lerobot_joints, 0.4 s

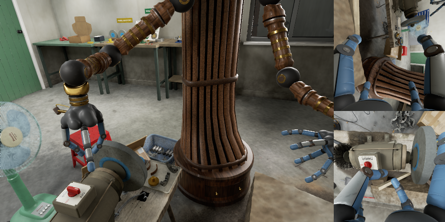R joints -86 -57 99 91 55 -91 -111, 534 -730 402, 11 -5 -99, -22 97 -7, 22, tips 0 -20 178, 146 0 157, 0 21 179, -146 0 157. L joints 4 23 12 57 47 -115 93, 589 128 242, -33 -82 -47, 34 -57 75, 195, tips 0 110 179, 110 0 179, 0 -110 179, -110 0 179. Torso joints 329. Base. Camera 1195 -551 858, -88 16 -45, 20 98 -5
{"right_j1.pos": -86.3, "right_j2.pos": -57.0, "right_j3.pos": 99.3, "right_j4.pos": 90.8, "right_j5.pos": 54.7, "right_j6.pos": -91.4, "right_j7.pos": -111.3, "right_grip.pos": 11, "right_thumb_x.pos": 0.0, "right_thumb_y.pos": -20.2, "right_thumb_z.pos": 178.4, "right_index_x.pos": 146.0, "right_index_y.pos": 0.0, "right_index_z.pos": 157.3, "right_middle_x.pos": 0.2, "right_middle_y.pos": 21.0, "right_middle_z.pos": 179.2, "right_ring_x.pos": -146.0, "right_ring_y.pos": 0.0, "right_ring_z.pos": 157.5, "left_j1.pos": 4.2, "left_j2.pos": 23.0, "left_j3.pos": 11.9, "left_j4.pos": 57.3, "left_j5.pos": 47.2, "left_j6.pos": -115.3, "left_j7.pos": 93.4, "left_grip.pos": 100, "left_thumb_x.pos": 0.0, "left_thumb_y.pos": 109.8, "left_thumb_z.pos": 178.8, "left_index_x.pos": 109.8, "left_index_y.pos": 0.0, "left_index_z.pos": 178.8, "left_middle_x.pos": 0.0, "left_middle_y.pos": -109.8, "left_middle_z.pos": 178.8, "left_ring_x.pos": -109.8, "left_ring_y.pos": 0.0, "left_ring_z.pos": 178.8, "t1.pos": 328.6, "forward.pos": 0.0, "left.pos": 0.0, "turn_left.pos": 0.0}

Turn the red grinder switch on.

{"right_j1.pos": -101.6, "right_j2.pos": -60.4, "right_j3.pos": 104.4, "right_j4.pos": 66.9, "right_j5.pos": 55.8, "right_j6.pos": -83.6, "right_j7.pos": -134.3, "right_grip.pos": 11, "right_thumb_x.pos": 0.0, "right_thumb_y.pos": -19.9, "right_thumb_z.pos": 178.4, "right_index_x.pos": 145.4, "right_index_y.pos": 0.0, "right_index_z.pos": 157.8, "right_middle_x.pos": 0.3, "right_middle_y.pos": 20.9, "right_middle_z.pos": 179.2, "right_ring_x.pos": -146.2, "right_ring_y.pos": 0.0, "right_ring_z.pos": 157.2, "left_j1.pos": 4.2, "left_j2.pos": 22.9, "left_j3.pos": 12.0, "left_j4.pos": 57.4, "left_j5.pos": 47.3, "left_j6.pos": -115.4, "left_j7.pos": 93.3, "left_grip.pos": 100, "left_thumb_x.pos": 0.0, "left_thumb_y.pos": 109.8, "left_thumb_z.pos": 178.8, "left_index_x.pos": 109.9, "left_index_y.pos": 0.0, "left_index_z.pos": 178.8, "left_middle_x.pos": 0.0, "left_middle_y.pos": -109.9, "left_middle_z.pos": 178.8, "left_ring_x.pos": -109.9, "left_ring_y.pos": 0.0, "left_ring_z.pos": 178.8, "t1.pos": 329.2, "forward.pos": 0.0, "left.pos": 0.0, "turn_left.pos": 0.0}
